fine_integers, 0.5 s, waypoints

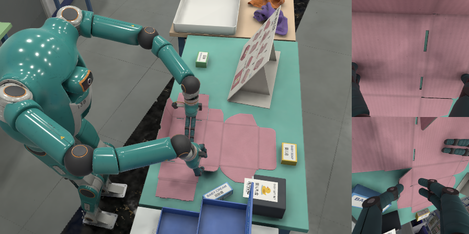R 643 -172 77, 23 38 -90, -11 92 36, 30, tips 0 -23 146, 12 24 147, -12 25 146. L 569 71 -3, 1 -1 -100, -1 100 -1, 126, tips 0 102 125, 12 -102 129, -12 -102 129. Base. Camera 749 -878 1139, -17 64 -75, 98 19 -6
64297,-17200,7658,-946,28352,5571,3021,0,-2274,14580,1151,2416,14662,-1151,2498,14603,56853,7123,-344,-101,31281,-152,12610,0,10228,12534,1151,-10202,12865,-1152,-10223,12854,0,0,0

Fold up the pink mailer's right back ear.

64396,-19330,3728,-855,28456,5740,3253,0,-2474,14580,1152,2435,14669,-1152,2478,14603,56301,7422,-2454,144,31437,821,12610,0,9453,13121,1151,-9181,13680,-1152,-9518,13387,5,3,-5
